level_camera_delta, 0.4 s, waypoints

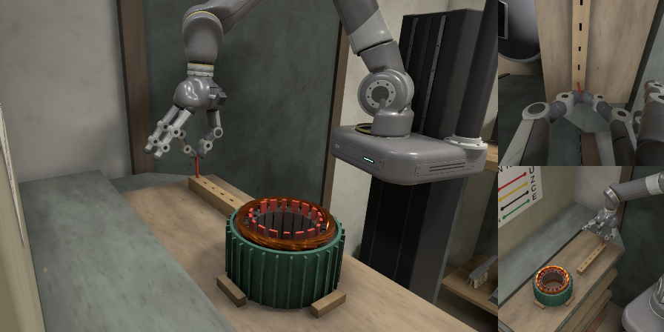R -123 235 794, -7 100 -4, -81 -8 -58, 0, tips 0 -12 176, 30 111 168, 0 10 178, -30 111 168. Camera 363, 1 33 95, 100 -3 0

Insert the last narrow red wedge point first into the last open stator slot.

R506436487499510499500t500509496i500489507m500487494r500490507
